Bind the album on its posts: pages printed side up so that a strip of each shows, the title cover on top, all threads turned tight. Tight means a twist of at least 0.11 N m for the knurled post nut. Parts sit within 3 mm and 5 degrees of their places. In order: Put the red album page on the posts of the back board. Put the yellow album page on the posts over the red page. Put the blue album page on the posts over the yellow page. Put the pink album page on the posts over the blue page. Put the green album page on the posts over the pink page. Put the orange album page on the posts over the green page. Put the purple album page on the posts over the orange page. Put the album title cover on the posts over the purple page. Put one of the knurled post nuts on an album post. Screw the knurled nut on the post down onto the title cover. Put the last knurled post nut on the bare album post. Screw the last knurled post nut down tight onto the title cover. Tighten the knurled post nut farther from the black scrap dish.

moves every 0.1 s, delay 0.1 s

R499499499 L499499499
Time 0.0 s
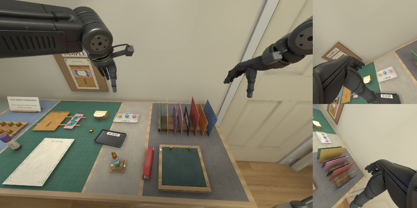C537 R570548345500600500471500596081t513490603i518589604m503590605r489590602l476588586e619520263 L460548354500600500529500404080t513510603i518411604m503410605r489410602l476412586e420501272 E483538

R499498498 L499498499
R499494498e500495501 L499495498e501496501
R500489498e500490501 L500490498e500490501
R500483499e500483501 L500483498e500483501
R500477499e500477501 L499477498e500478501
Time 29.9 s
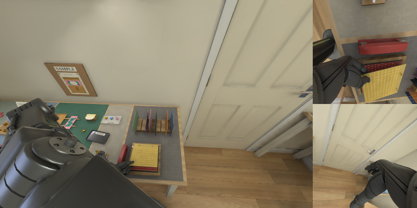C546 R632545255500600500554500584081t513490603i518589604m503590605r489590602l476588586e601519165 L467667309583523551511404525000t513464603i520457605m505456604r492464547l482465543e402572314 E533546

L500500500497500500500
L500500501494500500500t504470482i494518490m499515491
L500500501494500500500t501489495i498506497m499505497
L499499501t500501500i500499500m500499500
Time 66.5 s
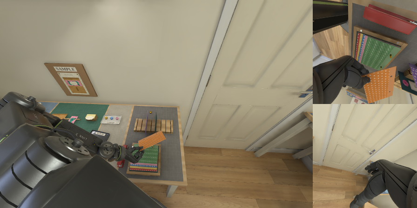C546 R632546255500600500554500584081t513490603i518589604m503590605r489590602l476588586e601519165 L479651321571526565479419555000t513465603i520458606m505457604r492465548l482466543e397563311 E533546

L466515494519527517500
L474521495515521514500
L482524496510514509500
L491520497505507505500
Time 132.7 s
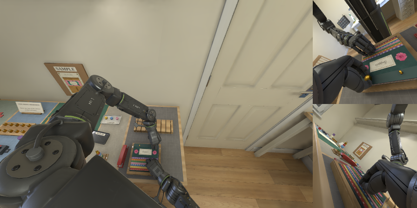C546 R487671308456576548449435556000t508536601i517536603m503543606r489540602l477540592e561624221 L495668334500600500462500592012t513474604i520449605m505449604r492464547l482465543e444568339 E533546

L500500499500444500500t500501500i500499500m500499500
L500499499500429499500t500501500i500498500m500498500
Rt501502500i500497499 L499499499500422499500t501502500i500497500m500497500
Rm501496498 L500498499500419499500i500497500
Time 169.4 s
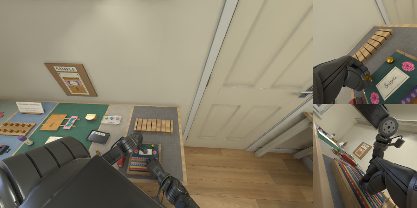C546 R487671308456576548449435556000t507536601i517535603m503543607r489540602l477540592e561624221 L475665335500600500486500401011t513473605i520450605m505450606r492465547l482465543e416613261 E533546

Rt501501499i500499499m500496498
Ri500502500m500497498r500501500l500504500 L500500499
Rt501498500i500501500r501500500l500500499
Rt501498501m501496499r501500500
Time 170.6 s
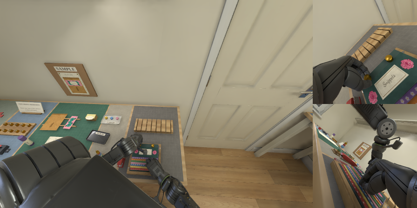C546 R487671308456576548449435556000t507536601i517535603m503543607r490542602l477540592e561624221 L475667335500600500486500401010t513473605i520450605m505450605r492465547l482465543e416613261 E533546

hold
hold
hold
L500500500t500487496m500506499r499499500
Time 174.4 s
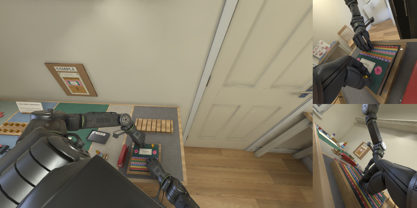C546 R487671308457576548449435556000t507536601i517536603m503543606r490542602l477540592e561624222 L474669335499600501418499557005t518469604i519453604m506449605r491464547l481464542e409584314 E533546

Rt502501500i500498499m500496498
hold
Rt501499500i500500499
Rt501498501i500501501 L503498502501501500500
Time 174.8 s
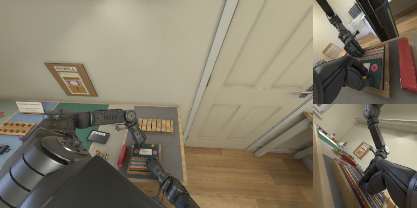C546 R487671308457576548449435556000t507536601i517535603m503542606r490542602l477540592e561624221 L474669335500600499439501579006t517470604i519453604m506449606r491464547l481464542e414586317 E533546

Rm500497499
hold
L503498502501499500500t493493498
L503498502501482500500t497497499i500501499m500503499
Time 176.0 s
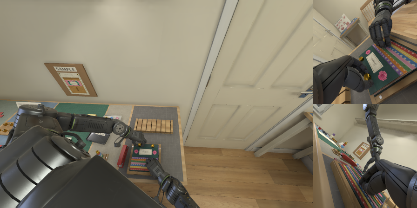C546 R487672308456576548449435556000t508535601i517536603m503542606r490542602l477540592e561624221 L474669336498600500400498492019t517476604i520445605m506443606r491464547l481464542e402576312 E533546

L504497497500454498500e484534449
Rt501502500i500499500 L502497500501450498500t499500500i500499500r500500501l500500501e489552428
L498498502502441500500t497501500i501498501m499501500r500502503l501502503
Rt501498501i500500501 L494499504502433501500t497502500r500502505l501502505
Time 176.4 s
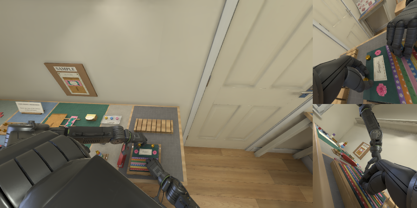C546 R487671308456576548449435556000t508536601i517536603m503542606r490542602l477540592e561624221 L477668334501600498414500448019t517476604i519446604m506442606r491464547l481465543e399583300 E533546

L491499503502426502500t497502500i501498501r500501503l500501503e545580393
L492499501501431502500t498497500i500502500m500505499r500500506l500501505e559569409
Rm500497499 L494499500501451501500i500501500m500503499e549545440
L497500499500480501500t500489498i499505499m500506498r500500502l501501501e522518475
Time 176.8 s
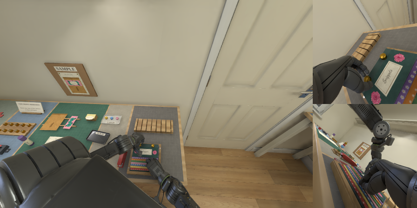C546 R487671308456576548449435556000t508536601i517535603m503542606r490542602l477540592e561624221 L475668336501600500469500405019t513476604i520445605m505445605r491466553l482467548e408606270 E533546

L499500499500517501500t501482494i499508498m500508497r500500498l501500498
L501501499500547501500t502478491i499510497m500509496e454454557
L502501499500567500500r500500498l501500498
L502500499500573500500t501478491i499509497m499509496r500500498l501500498
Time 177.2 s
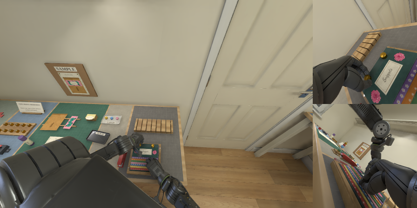C546 R487671308457576548449435556000t507535601i517535603m503543607r490542602l477540592e561624222 L475668336500600501455500411011t514472604i520450604m505448604r491466553l482467547e408607269 E533546

Rt502501500i500499500m501496498 L500500500499565500500i499507498m499510496r500500498
L496498502499554500500t500481493i499502500r500500498l500500498
L493497504500545501500t498487495i500502500m500507498r500500498l500500498
Rt501498501i500501500m500496498 L489498505500541501500t498495499i499503499m500503500r500500498
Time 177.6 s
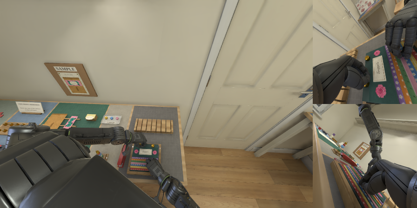C546 R487671308456576548449435556000t508536601i517535603m504543607r490542602l477540592e561624221 L477668334500600499408500461000t516461600i519453604m504454602r492466551l483467545e399585299 E533546

L490498506501541501500t497500501i500503500m501501501r500499498l500499498
L492498505501543500500t496505502i500503499m501500500r500499498
L495497504500546499500t494509503i500504499m500501500
L497497503500554498500t492512505i499504499m500501500r500499500l500499500
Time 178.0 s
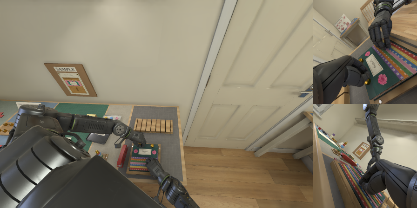C546 R486671308456576548449435556000t508536601i517536603m503543607r490542602l477540592e560624222 L474669335498600500400498504000t521455599i521449605m506451604r492465548l482466543e402576312 E533546

L498498504499565498500t492512505i499503499r500499501l500500502
Rt501499500 L498498504499574498500t492512505m500501500r500500502
Rt501501500i500499500 L499498505499578499500l500501503e543526523
Rt501499500i500499500 L500498505499547499500t492512504i500501500m500500499r500500502l500500501e528513517
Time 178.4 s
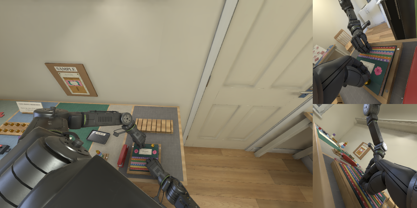C546 R487672308457576548449435556000t508535601i517536603m503542606r490542602l477540592e561624222 L475668335500600501424499565000t521458600i520449605m506450605r492465549l482466545e409582315 E533546

Rt501499501i499500500 L502498505500501500500t492516504i500498500m500497500r500500502l500500501e503497505
Ri500500499 L502499505500458500500t491519504i500495500m500494500l500500501
L502499503500434500500t491518504i500494500m500494500r500500502
Rt501502499i500499499 L502499502500431499500t489514502l500500501
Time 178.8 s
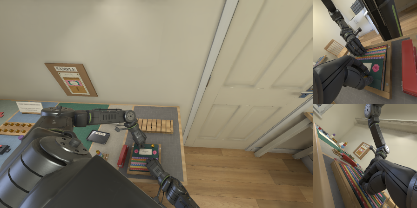C546 R487671308456576548449435556000t508535601i517536603m503542606r490542602l477540592e561624221 L474668335499600501427499568013t519472604i520447605m506446605r492465552l482466546e412584317 E533546

L501498500500438499500r500500502l500500501
Rt501501500i500499500 L500498499500447499500t498502500l500500501
Rt501498501i500500501 L500498499500453499500t501498500r500500502l500500501
L501498498500457498500l500500501
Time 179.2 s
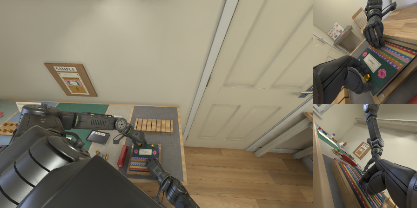C546 R487671308456576548449435556000t508536601i517536603m503542606r490542602l477540592e561624221 L474668336498600500400498509024t511480605i520443605m506443605r492465553l482467548e404577313 E533546

L503498497500460498500r500501502l501501502e488504482
L504497496500462497500
Rt501501500i500498499 L503497498500463498500l501500501
L502498500501455499500l500500501e489547438
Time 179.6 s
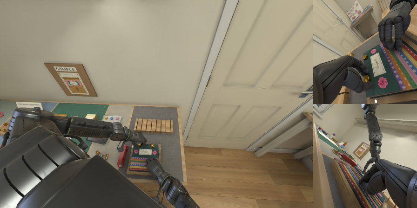C546 R487671308456576548449435556000t508535601i517536603m503542606r490542602l477540592e561624221 L475668334499600499405499468022t512478605i520443605m506443605r492466556l482467550e401576309 E533546

L500499502501441500500
Rt501498501i500501500m500497499 L496499503502428501500
L491499504502419502500t500498500i500501500
L491499502501431502500t500495500i500505500m500505500
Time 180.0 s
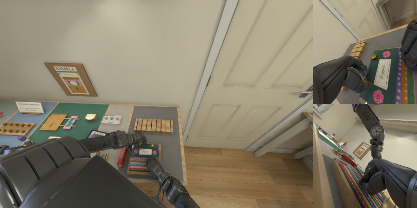C546 R487671308456576548449435556000t508535601i517536603m503542606r490542602l477540592e561624221 L477668335501600499439500421022t512478605i520443605m506443605r492466556l482467550e400593287 E533546

hold
L497500499500493501500t500498500i500502500m500503500
L500500500501530501500t500494498i499502499m500500499r500500499l500500499
L501501500501557500500t500498499i500501500m500502500r499500500l501500500e453440570
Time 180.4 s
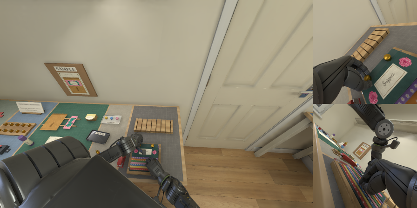C546 R487671308456576548449435556000t508535601i517537603m503543607r490542602l477540592e560624222 L474668336500600500477500403015t513475605i520447605m506446605r492466556l482467550e411610267 E533546

Rt501501500i500498500m501496498 L502500498500572500500i500501500r499500500
L500500499499571500500t500493499i500502500m500502500
L496499500499560500500t501486496i499505498m499504498r500500498l500500498e493427590
Rm500496498 L493498503499549500500t501482494i499507498m499506497e506442571
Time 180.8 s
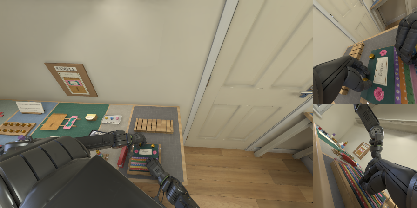C546 R487671308457576548449435556000t508536601i517536603m503542606r490542602l477540592e561624221 L477669334500600500419500442012t513474605i520449605m506448605r491466556l482467550e399591290 E533546

Rt501498501i499500500 L492498504500543500500t498500500i500498501m500499501r501500500l500500501e512458553
L493498506501541500500t496505501l500500501e513473538
L495497506501542500500t494507502
Ri500499499 L498497505501544499500t492506501
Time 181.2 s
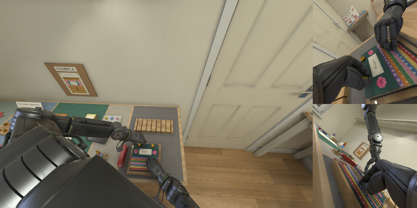C546 R487671308456576548449435556000t508536601i517537603m503542606r490542602l477540592e561624221 L475669334499600500401499486010t517471604i520449606m505447606r492466555l482467550e401577309 E533546

L501497502500549498500t493503500
Rt501500500 L502498500499559498500t498501500i500501499m500502499
Rt501498500i501500500 L502498499499569499500t501499500m500502499
Rt501501499i500498499 L502498499499576499500t503498500i500502499e539525522
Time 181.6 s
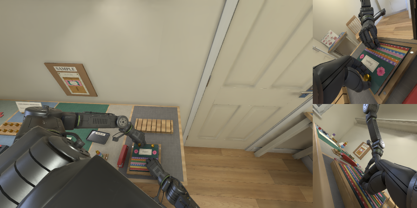C546 R487671308456576548449435556000t508536601i517536603m503542606r490542602l477540592e561624221 L474668335499600501408499539015t510475605i520447606m505447606r492466555l482467550e405579313 E533546

Rt501498500i501500500 L501497499499574500500
Rt501498501 L501497500499555500500
Rm501497499 Lt500497499
Rt501499501i499500500
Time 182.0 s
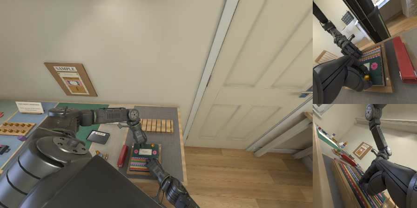C546 R487671308456576548449435556000t508535601i518536603m503542606r490542602l477540592e561624221 L475668335501600500456500590014t513475605i520448605m505448605r492466555l482467550e416586319 E533546

Ri499500500 Lt500496499
L500499499
hold
L500499498500495500500t500500499i499497500m500496500
L500499498500474500500t499502499i499496500m500494500
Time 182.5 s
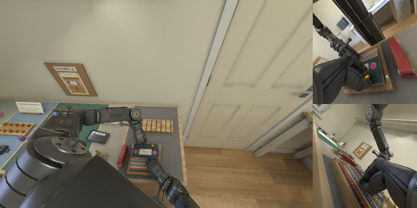C546 R487671308456576548449435556000t508535601i517537603m504542606r490542602l477540592e561624221 L475668335500600500462500592014t513474605i520447605m505448605r492466555l482467550e418587320 E533546

L500499498500450500500t499503499i499495500
L500499499500432500500i500498500m500498500
L500498499500425500500t500502500
L500498500500432500500e470471487
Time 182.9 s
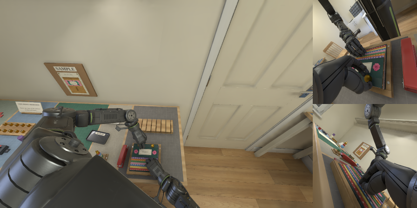C546 R487671308456576548449435556000t508535601i517537603m504542606r490542602l477540592e561624221 L475668335500600500430500571022t512477604i519443605m505443605r492466555l482467550e412584316 E533546

L500498500500441499500
L499499500501449499500
L500499499500454499500
L502498497500458498500e488496487
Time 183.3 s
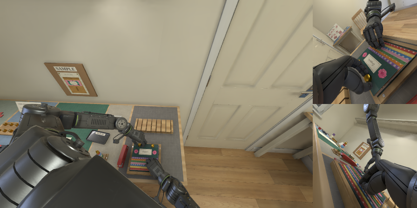C546 R487671308456576548449435556000t508535601i517537603m504542606r490542602l477540592e561624221 L474668335498600500401498511022t512478604i520443605m505443605r492466555l482467550e404576313 E533546

L504497496500461497500
L503497497500463498500
L502498499501461499500
L502498501501449499500e492556426
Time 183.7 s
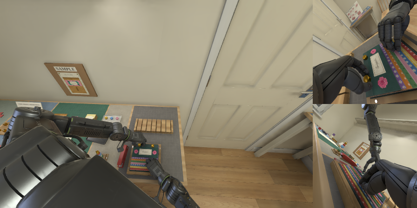C546 R487671308456576548449435556000t508535601i517537603m504542606r490542602l477540592e561624221 L475668334500600499405499469022t512478604i520443605m505443605r492466555l482467550e400577308 E533546

L499499502501435500500
L494499503501424501500
L490499503501422502500t500498501i500503500m500503500
L491499501501441502500t500496501i500505500m500505500
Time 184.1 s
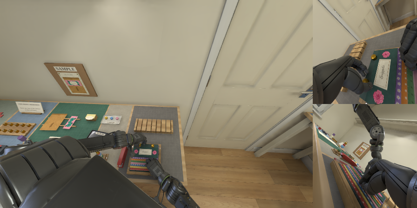C546 R487671308456576548449435556000t508535601i517537603m504542606r490542602l477540592e561624221 L477668335502600499438500422023t512479604i520443605m505443605r492466555l482467550e401596284 E533546

L495499499501469501500t500496500
L499500499501508501500i500501500m500501500
Rt500498501 L501500499501541501500t501490497i500505499m500505498r500500499l500500499
L502501499500564501500t502483494i499508497m499508496r500500497l501500498
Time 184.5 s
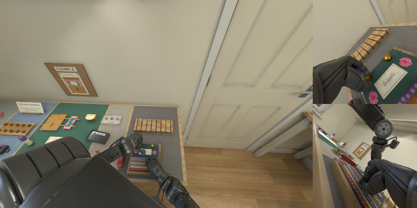C546 R487671308456576548449435556000t508535601i517537603m504543607r490542602l477540592e560624222 L474668336501600500478500402015t512475605i520448605m505447605r492466555l482467550e410609267 E533546

L502500498500574500500t502478492i499510496m499510495
Rt501500500i500499500m500496498 L499499499499567500500i499507497m499509496l501500498
Rt501501499i500498499 L496498502499556500500t502481493r500500498l500500498e498431585
L494498504500546500500t499486494m500508497r500500498e509447566
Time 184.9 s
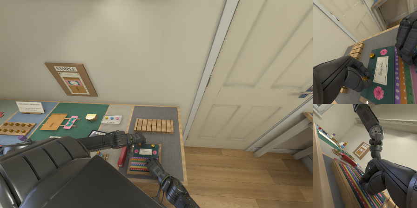C546 R487671308457576548449435556000t507535601i517537603m504542606r490542602l477540592e562624221 L477669334500600500420500440003t515469603i519457602m505450604r492466553l483467548e399589293 E533546

Rt501498501i501500500 L492498505500541500500t498493497i500502500m500505498r500500498l500500498
Ri500501500 L491498506501541500500t497498499i500501500m500502499r500500498
L493498506501543500500t496502501i500501500m500501500r499500498l500499498
L496497505501545499500t494506503i499501500m500501500r499500498
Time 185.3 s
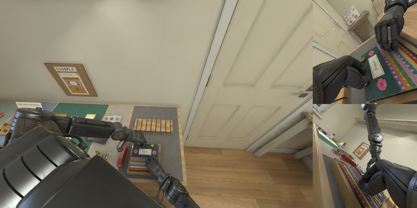C546 R487671308456576548449435556000t508535601i518536603m503543606r490542602l477540592e560624221 L475669334499600499401499485000t519460600i520452604m505452603r492466550l482467546e401576310 E533546

Ri500499500 L498497504500552498500t492509504m500502500r500499499
Ri500499500 L499498504500563498500t492510504i499501500l500499500
Rt501502500i500498500 L500498504500573499500i500501500m500502500r500499501l500500501e534526518
Rm500496498 L501499504499579499500t491510504r500499502l500500502e543525524
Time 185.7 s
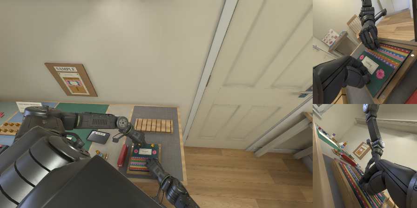C546 R487671308457576548449435556000t507535601i517537603m503542606r490542602l477540592e561624222 L474668335499600500407499536000t522460600i519451605m505449605r492466549l482466544e406580314 E533546

L501498504499555499500t492511504i501500500m500501500r500500501
Rt501499500i500500499m500497498 L502498504499510500500t491513504i500497500m501498500r500501502
L503499504500466500500t491514503i500494500m501495500r500502503l500500501
L503499502500437500500t491512502i500493501m500495500r500502503l500500501
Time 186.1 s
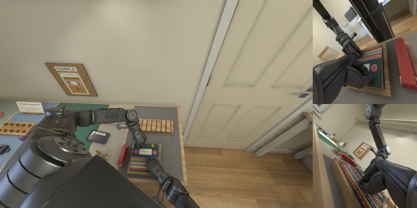C546 R487671308457576548449435556000t508535601i517536603m503542606r490542602l477540592e561624221 L474668335500600500445500583004t521466603i520450605m505448606r492466550l482466546e415585319 E533546

Rt501502500i499498500m501496499 L501498500500430499500t494507500i500495500r500500502l500500501
L500498499500437499500t498503500m500498500r500499503l500501503
Rt501499501i500499500m501497499 L500498499500445499500
L500499499500452499500
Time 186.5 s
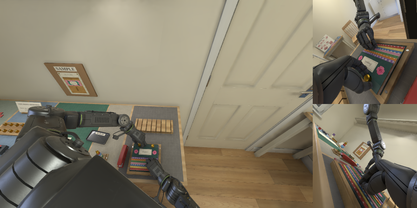C546 R487671308456576548449435556000t508535601i517537603m503542606r490542602l477540592e561624221 L475668335499600501405499532022t512478604i520444605m505443606r492467554l482466548e406579313 E533546

L501498499500456499500l501500501
L502498497500460498500t501499500e488500485
Rt501501499i499498499m500496498 L504497497500462497500
L503498497500463497500
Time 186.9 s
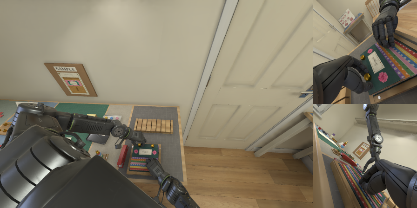C546 R487671308456576548449435557000t508535601i517537603m504542606r490542602l477540592e561624221 L474668335498600500401498483023t512479605i520443605m506443606r492466556l482467550e402574311 E533546

Rt501499501i500499500m500497499 L503498499501457498500e488541444
Rt501499501 L501499501501444500500e497565415
Rm500497499 L497499503501430501500
Rt501501500i500498499m500496498 L492499504501420502500
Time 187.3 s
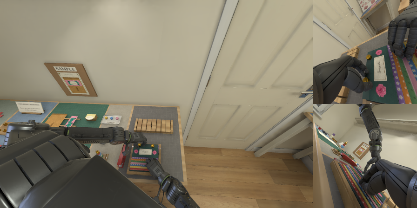C546 R487671308456576548449435557000t508535601i517537604m503542606r490542602l477540592e561624221 L477668334501600499417500444022t513478605i520443605m506443606r492466556l483467550e399586297 E533546

L489499502501427502500t500495500i500504501m500505500
L492499500501450502500
Rt501498501i500501500m500497499 L496500499501485501500i500505500
Rm501496498 L500500499501523501500t500495499i500502499m500502499e477477526
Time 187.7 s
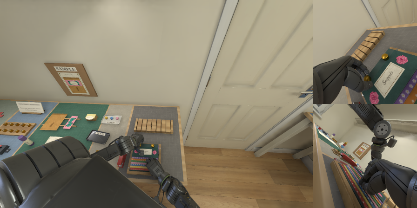C546 R487671308456576548449435556000t508535601i517536603m503542606r490542602l477540592e561624222 L475668336501600500476500403017t513475605i520446606m506446606r492466556l483467550e410609268 E533546

L502501500500552500500t499498499i500502499m500502499
Ri500499500 L502501499500570500500
L500500499499572500500t499497499
Rt501500500m500496498 L497499500499562500500t500495499m500502499
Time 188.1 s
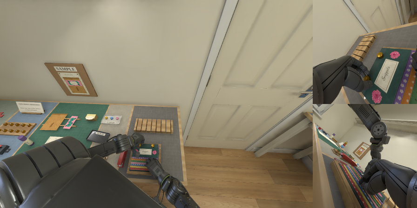C546 R487671308457576548449435556000t508535601i517537603m504542606r490542602l477540592e561624222 L476668335500600501443501418014t513475605i520449605m506448605r492466556l483467550e402599280 E533546

Rt501502500i499498499 L494498502500551500500t501489497i499503499m499504498r500500498l500500499e503439574
L492498503500543500500t501483495i499506498m499506497l500500498e511454556
Rt501498501i500500499 L493498505501540501500r500500497
L495498505501541500500t498488496m500505498l500500498
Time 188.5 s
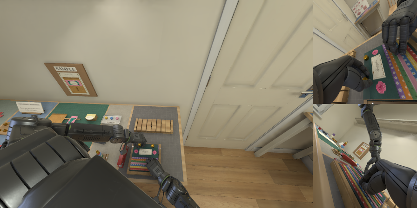C546 R487671308456576548449435556000t508536601i517536603m503543606r490542602l477540592e561624221 L476669334500600499405500468008t515472604i519451604m505450604r492466554l482467549e400579306 E533546

L498497505501543500500t496493497i500501500m500505498r500500498l501500498
Rm500496498 L500497504500547499500t493497499i500501500m500505499r500500498
L501497503499556498500t491499500i500501500r500500498l500500498
L501497503499566498500t490500500i499500500m500504499r500500498l500500498
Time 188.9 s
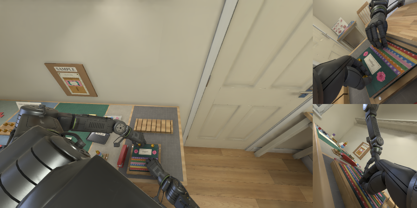C546 R487672308456576548449435556000t508536601i517537603m503543606r490542602l477540592e560624222 L474669335498600500401498511004t520467603i519452604m505448605r492466552l483467547e403577312 E533546

L502497503499575498500t491501500i500498501r499500498e537525521
L502497503499578499500t492501500m500503499l500499499
Rt501499500i499499500 L503497503499562499500t493501500i501498501m500502500r499499499
Rt501501500i499498500m501496498 L503497503499539500500t494501500i500498500r500499500l500499501
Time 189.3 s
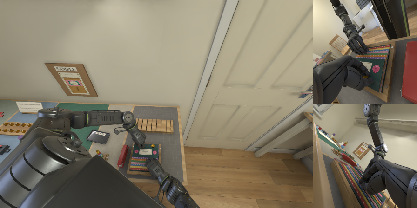C546 R487672308457576548449435557000t508535601i517537603m503542606r490542602l477540592e561624221 L474669335500600501433499575008t517471604i519451605m505448605r492466550l482467545e413584317 E533546

Rt501500500i500499500 Li500498500m500501500r500499502l500500502
Rt501499501m500497499 Li500498500m500502499
Lt498499499r500500502l500501502
Lt500499499r500500502
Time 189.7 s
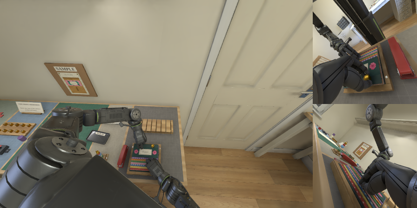C546 R487672308456576548449435557000t508535601i517537603m503542606r490542602l477540592e561624221 L474668335500600500461500592013t513474605i520448605m505447606r492465551l482466546e418587320 E533546

Rt501500500 L501499499500499500500
Rt501501500i499498499m501496498 L501499499500481500500t500499500m500501500r500500499
L501499499500457500500t500500501m500499500l500499499
Rt501498501i500499500 L500499499500436500500t500501500i500499500m500498500r500500499e463477483
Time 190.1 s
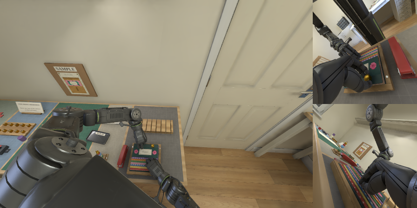C546 R487671308456576548449435556000t508536601i517537603m503543606r490542602l477540592e561624221 L475668335500600500459500591014t513475604i520448605m505448605r492466553l482467547e418587319 E533546

L499498499500426500500t500501500i500498500m500497500
L499498499500429500500t500502500i500497500m500497500
Rt501501500i500498499 L499498499500438499500t500503500i500497500m500496500
L500498499501447499500r500500501l500500501
